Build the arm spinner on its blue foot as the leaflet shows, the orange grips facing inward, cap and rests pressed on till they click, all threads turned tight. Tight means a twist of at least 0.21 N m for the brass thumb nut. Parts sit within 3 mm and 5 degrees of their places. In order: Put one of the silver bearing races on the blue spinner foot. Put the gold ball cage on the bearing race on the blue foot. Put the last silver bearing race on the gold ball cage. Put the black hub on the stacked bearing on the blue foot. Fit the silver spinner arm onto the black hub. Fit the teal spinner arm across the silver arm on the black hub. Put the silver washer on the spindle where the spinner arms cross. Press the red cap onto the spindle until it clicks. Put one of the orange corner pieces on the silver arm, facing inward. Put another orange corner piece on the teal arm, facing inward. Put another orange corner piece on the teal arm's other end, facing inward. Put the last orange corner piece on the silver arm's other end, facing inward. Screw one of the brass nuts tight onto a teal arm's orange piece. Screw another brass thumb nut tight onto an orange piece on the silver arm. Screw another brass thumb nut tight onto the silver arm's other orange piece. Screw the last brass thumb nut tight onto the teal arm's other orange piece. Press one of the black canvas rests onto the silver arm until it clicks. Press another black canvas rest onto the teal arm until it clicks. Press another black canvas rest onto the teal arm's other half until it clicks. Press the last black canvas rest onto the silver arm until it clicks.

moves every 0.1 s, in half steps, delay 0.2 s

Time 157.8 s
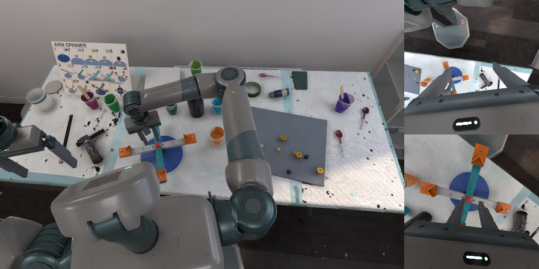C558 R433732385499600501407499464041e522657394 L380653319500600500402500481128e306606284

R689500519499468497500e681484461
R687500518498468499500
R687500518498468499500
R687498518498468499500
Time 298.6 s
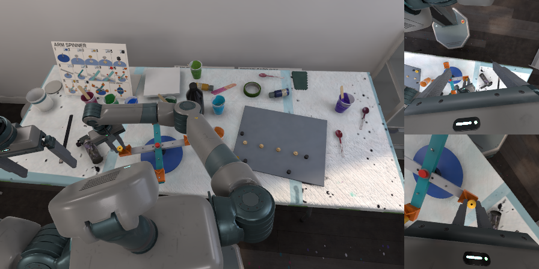C558 R388742380500600500414500449025e472682379 L380653319500600500402500481128e306605285

hold
hold
hold
R502498497
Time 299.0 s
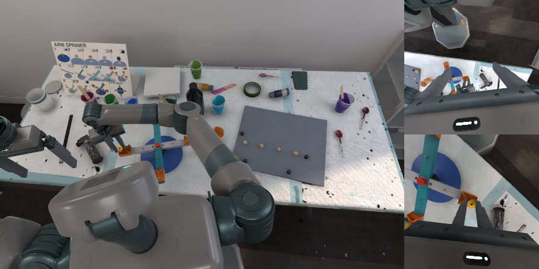C558 R388742380500600500408500461025e472683379 L380653319500600500402500481128e306605285

hold
R502498497500504500515
hold
hold
hold
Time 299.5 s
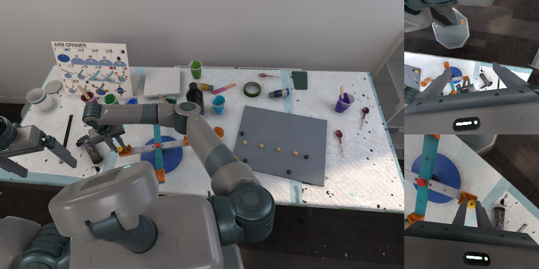C558 R388742380501600500408500462040e472683379 L380653319500600500402500481128e306605285

R503496499
R503484499
R508470498
R529454494500498500500e520478517
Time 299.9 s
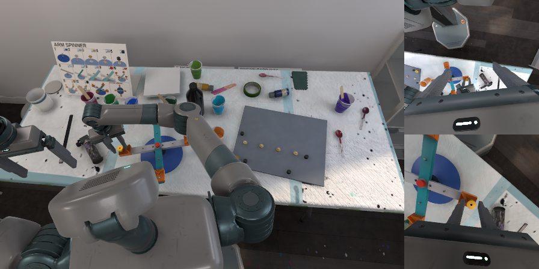C558 R388742380501600500407500463040e472683379 L380653319500600500402500481128e306605285

R558448488500492500500e553470532
R600452480499474502500e592472545
R634462475499452502500e622462554
R652476471500426500500e639458552
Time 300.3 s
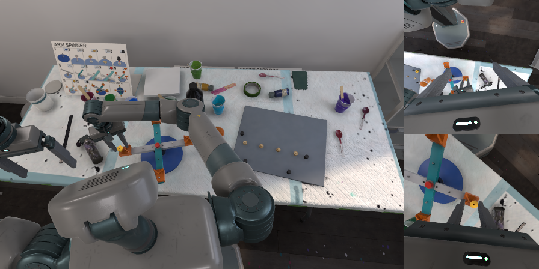C558 R394735379500600500409500459040e478679383 L380653319500600500402500481128e306605285

R656486469498408499500e639462543
R651494469498396499500
R647496471497390498500
R645498475498388499500
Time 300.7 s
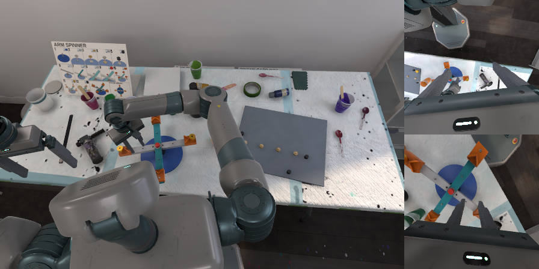C558 R417732375499600501434500425040e500673390 L380653319500600500402500481128e306605284

R645498479498386499500
R646500482498386499500
R646500485499386497500
R645500486499388497500
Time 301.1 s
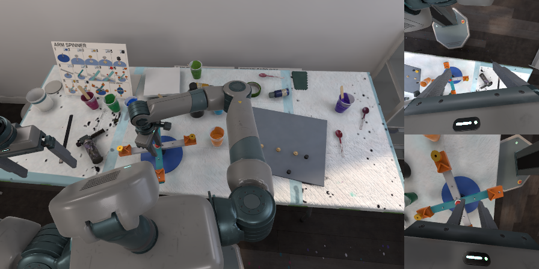C558 R436732373499600500480500402040e516672392 L380653319500600500402500481128e305605284

R645498491501388498500
R645498495498388499500
R645498498498388499500
R645500502498388499500
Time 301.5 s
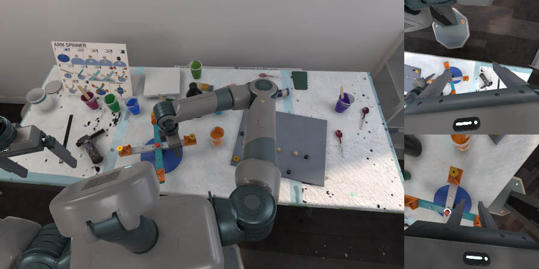C558 R460732371499600500546500411040e543669389 L380653319500600500402500481128e305605284

R646500505500388500500
R644500509500388500500
R643502510500388500500
R641510514500388500500
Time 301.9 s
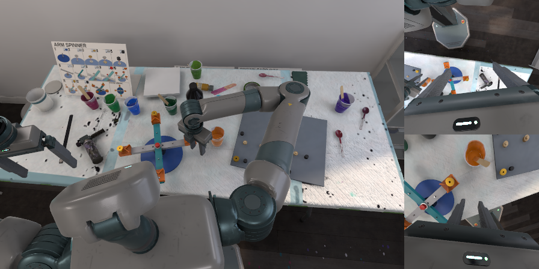C558 R482732372499600499588500452040e567666381 L380653319500600500402500481128e305606284

R638522514501388498500
R633548514501390498500
R626572512501396498500
R602596509500416500500
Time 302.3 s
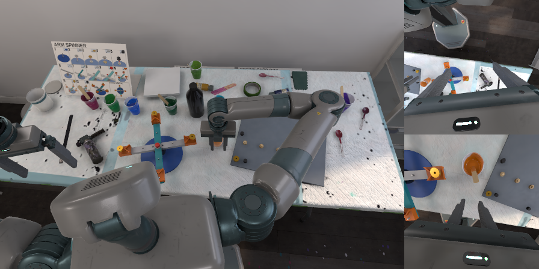C558 R504735375500600499600500510040e588664367 L380653319500600500402500481128e305606284

R578608506500440500500
R549608504500464500500
R528598500
R512576500
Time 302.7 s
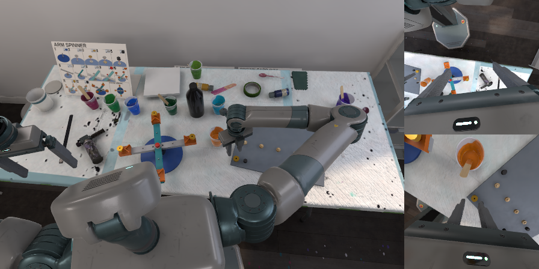C558 R517751376500600499589501546040e598668356 L380653319500600500402500481128e305606284

R505556499
R501532498
hold
hold
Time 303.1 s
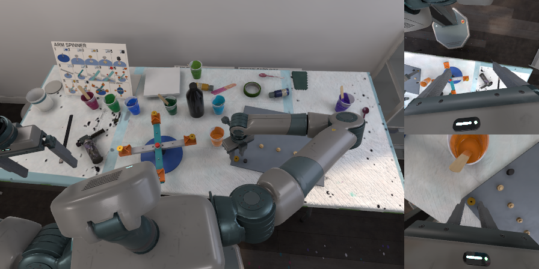C558 R519761377500600499587500549040e598672355 L380653319500600500402500481128e305605284

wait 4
R499498497
R497498498
hold
hold
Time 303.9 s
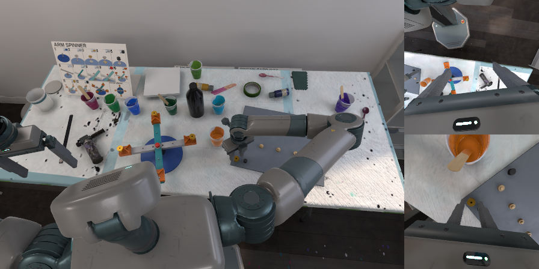C558 R519762376500600499587500549040e598673355 L380653319500600500402500481128e305605284

hold
hold
R501510498502500501500
R502520497
R502524497
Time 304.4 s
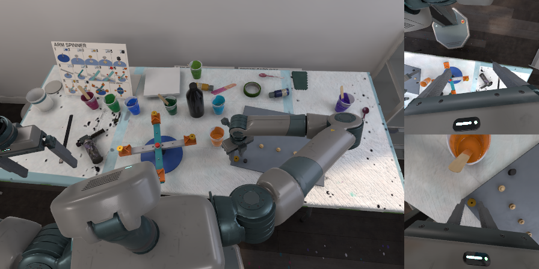C558 R519762376500600499587500549040e598673355 L380653319500600500402500481128e305605284

R501522498503498499500
hold
R499508497
hold
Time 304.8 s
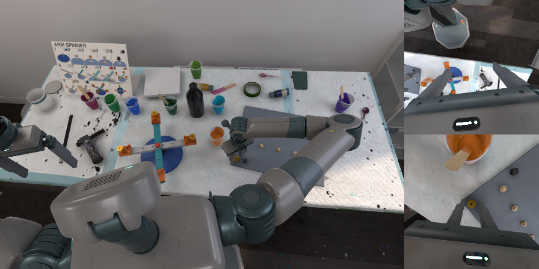C558 R519766376500600500587500549040e597675355 L380653319500600500402500481128e305605284

hold
hold
R499498497500500500460
hold
hold
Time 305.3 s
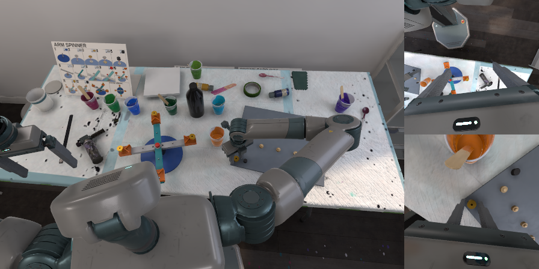C558 R519766376500600501587500550040e597675355 L380653319500600500402500481128e305605284

hold
R501496498
R501484498
R500468500
R498442499
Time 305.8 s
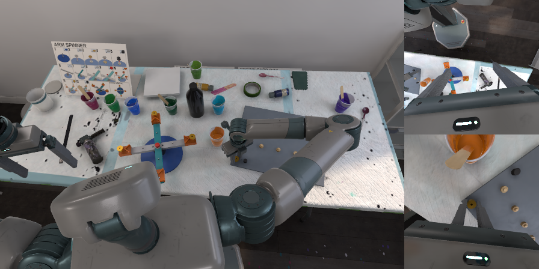C558 R519766376500600500587500550027e597675355 L380653319500600500402500481128e305605284

R495418497500498500500
R479386492500488500500
R460364485500472500500
R425362477500454500500e453446563
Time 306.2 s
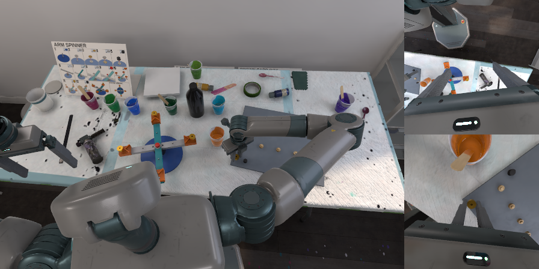C558 R518758376500600501587500550027e598670355 L380653319500600500402500481128e305605284

R394378467498438499500
R364410459498428499500
R343440451498424499500
R334466443498424499500
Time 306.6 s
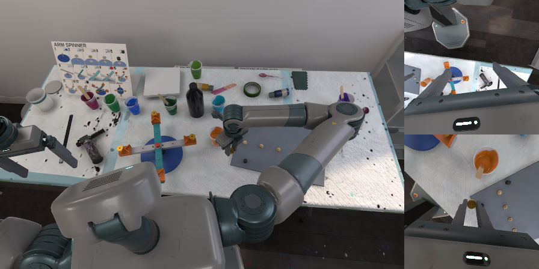C558 R507738373500600501572500569027e589663366 L380653319500600500402500481128e305606284

R331484437500424500500
R331494432500424500500
R331498428499424502500
R335498430499426502500
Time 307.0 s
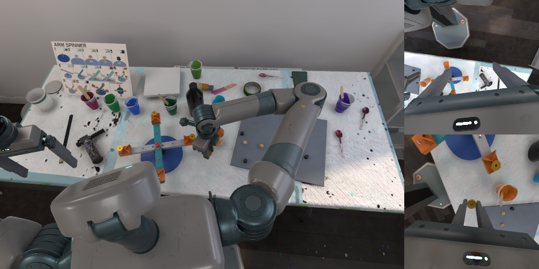C558 R482732365500600500539499592027e560664385 L380653319500600500402500481128e305605284

R338500432499428502500
R352504440499440502500
R367508446501454503500
R388514457501472503500
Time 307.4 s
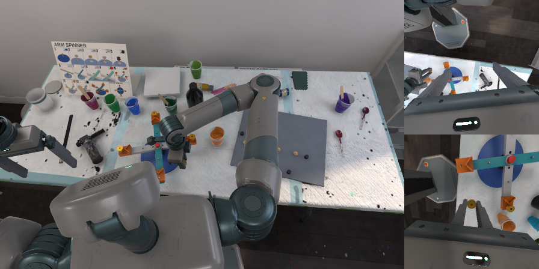C558 R456732354501600500500500600027e527666393 L380653319500600500402500481128e305605284

R411518466
R440522476
R463524485
hold
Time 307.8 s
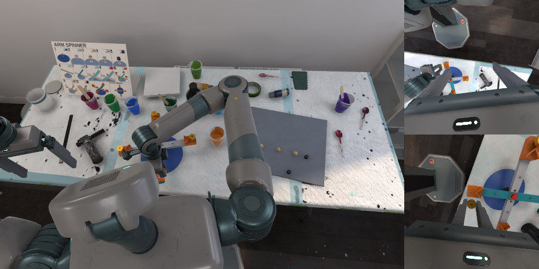C558 R438735348500600500484500599027e509668392 L380653319500600500402500481128e306605284

hold
hold
R502500497500498500500
hold
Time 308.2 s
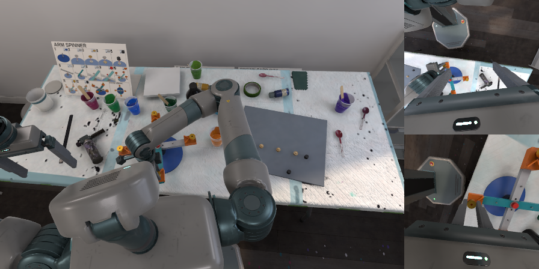C558 R435738347500600500484500599027e506670392 L380653319500600500402500481128e306605284

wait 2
R503498499
hold
R504498500
R504498500
hold
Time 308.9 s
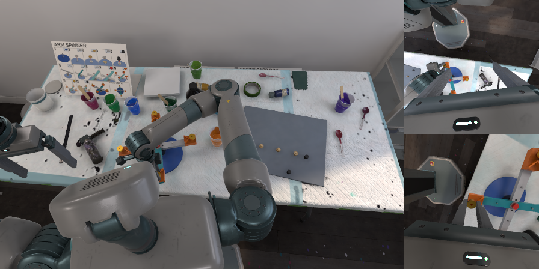C558 R435738346500600500483500599027e506670392 L380653319500600500402500481128e305605284

hold
hold
R503500499
R503504499
R503508499
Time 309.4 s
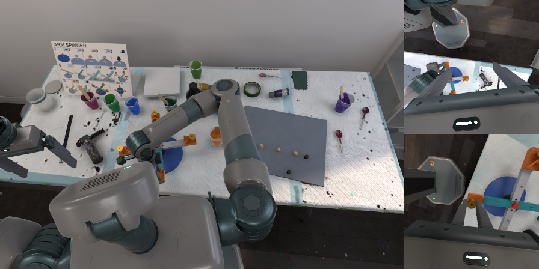C558 R435738347500600500483500599027e507670392 L380653319500600500402500481128e305605284

R501510498
R501512498
R501512498
R502510497
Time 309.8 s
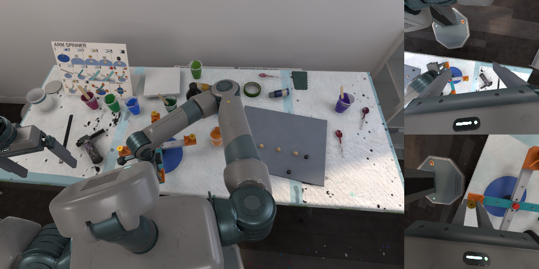C558 R435739347500600500483500599027e507671392 L380653319500600500402500481128e305605284

R502508497
hold
R503502499
hold
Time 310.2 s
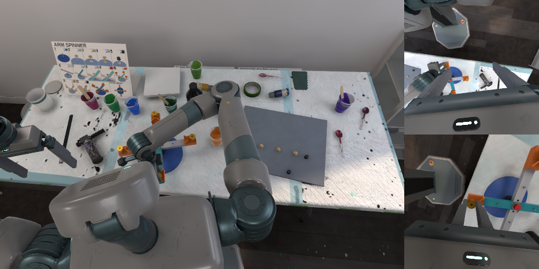C558 R435741347500600500483500599027e507672391 L380653319500600500402500481128e305605284

hold
R503500499
R503500499500508500500
R503502499500544500500
R503500499500588500500
R503500499500622500500
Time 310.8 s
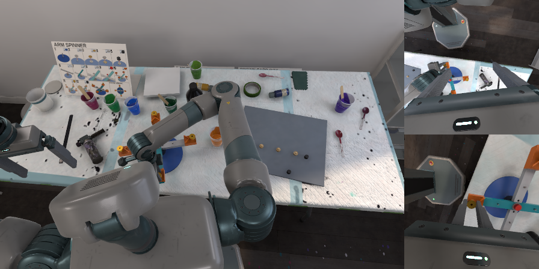C558 R435741347500600500485500599027e507672391 L380653319500600500402500481128e305605284

R503500499500638500500
R503500499500644500500
R503500499500646500500
R503500499500648500500
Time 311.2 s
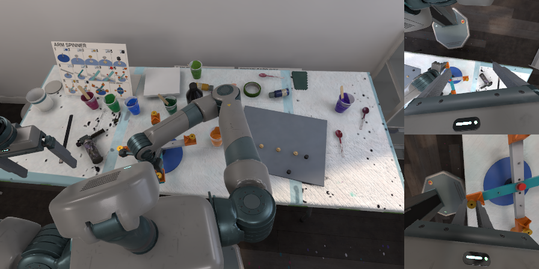C558 R435741347500600500535500594027e508676391 L380653319500600500402500481128e305605284

R503500499502648501500
R501500498502648501500e500550484
R501500498500646500500
R501498498500646500500
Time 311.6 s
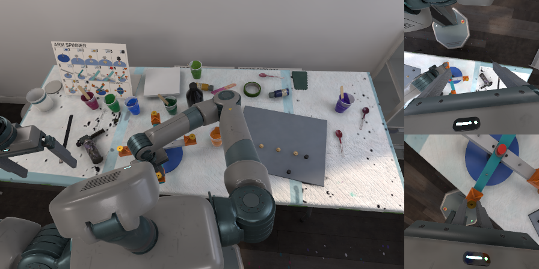C558 R435741347500600500595500532027e508684389 L380653319500600500402500481128e305605284

R503500499500644500500e500514496
R503500499500642500500
R503498499500640500500e500498500
R503500499500640500500e502496501
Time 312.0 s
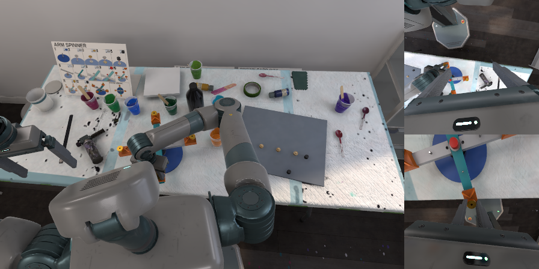C558 R435742347500600500590500457027e508688387 L380653319500600500402500481128e305605284

R503500499500640500500
R503500499500640500500e499506497
R503500499500640500500e500498500
R501498498500640500500
